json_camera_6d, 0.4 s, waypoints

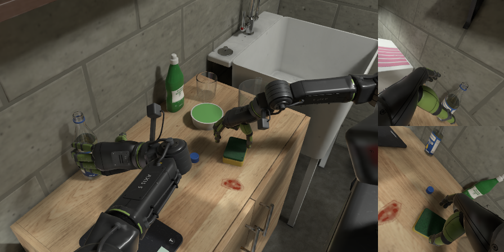R 137 47 1052, 0 74 67, -94 -22 25, 81, tips 15 -1 124, 24 94 125, 6 95 125, -10 41 66, -22 39 59. L -216 38 820, -47 -19 86, 87 -23 43, 96, tips 15 12 123, 21 -106 124, 4 -106 125, -13 -107 122, -28 -104 102. Camera 1598, 0 -74 -67
{"right": {"position": [0.137, 0.047, 1.052], "rotation": [-0.337, 0.635, -0.695, -0.941, -0.224, 0.252], "gripper": 0.081, "thumb": [0.015, -0.001, 0.124], "index": [0.024, 0.094, 0.125], "middle": [0.006, 0.095, 0.125], "ring": [-0.010, 0.041, 0.066], "little": [-0.022, 0.039, 0.059]}, "left": {"position": [-0.216, 0.038, 0.820], "rotation": [-0.115, -0.954, -0.275, 0.873, -0.230, 0.430], "gripper": 0.096, "thumb": [0.015, 0.012, 0.123], "index": [0.021, -0.106, 0.124], "middle": [0.004, -0.106, 0.125], "ring": [-0.013, -0.107, 0.122], "little": [-0.028, -0.104, 0.102]}}

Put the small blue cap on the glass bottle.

{"right": {"position": [0.061, 0.042, 1.032], "rotation": [-0.238, 0.655, -0.717, -0.971, -0.151, 0.185], "gripper": 0.081, "thumb": [0.015, -0.001, 0.124], "index": [0.024, 0.095, 0.126], "middle": [0.006, 0.095, 0.125], "ring": [-0.010, 0.041, 0.065], "little": [-0.021, 0.039, 0.059]}, "left": {"position": [-0.233, 0.054, 0.862], "rotation": [-0.154, -0.872, -0.465, 0.792, -0.390, 0.470], "gripper": 0.096, "thumb": [0.015, 0.012, 0.123], "index": [0.021, -0.106, 0.124], "middle": [0.004, -0.106, 0.125], "ring": [-0.013, -0.107, 0.122], "little": [-0.028, -0.104, 0.102]}}
